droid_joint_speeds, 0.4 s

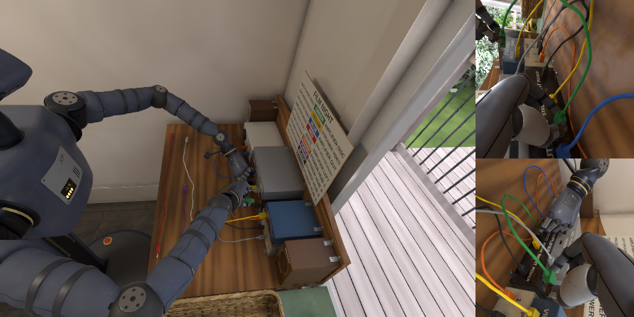R joints 92 26 -108 87 73 -21 -29, 651 8 138, 64 4 -76, -2 100 4, 7, tips 14 31 124, 15 61 126, 7 45 64, -10 43 57, -22 41 52. L joints 74 42 -97 72 133 -22 -109, 689 177 41, 64 -7 -76, -1 100 -10, 6, tips 15 -32 125, 16 -62 126, 7 -45 62, -11 -43 56, -22 -42 51. Torso joints 676. Base. Camera 501 -439 870, 14 66 -74, 99 -12 9

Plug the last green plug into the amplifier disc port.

[0.00, 0.00, 0.00, 0.00, 0.00, 0.00, 0.00, 1.00, 0.000, 0.000, 0.000, 0.000, 0.000, 0.000, 0.000, 0.000, 0.000, 0.000, 0.000, 0.000, 0.000, 0.000, 0.000, 0.11, -0.04, -0.14, -0.01, -0.09, 0.03, 0.13, 1.00, 0.000, 0.000, 0.000, 0.000, 0.000, 0.000, 0.000, 0.000, 0.000, 0.000, 0.000, 0.000, 0.000, 0.000, 0.000, 0.000, 0.000, 0.000, 0.000]
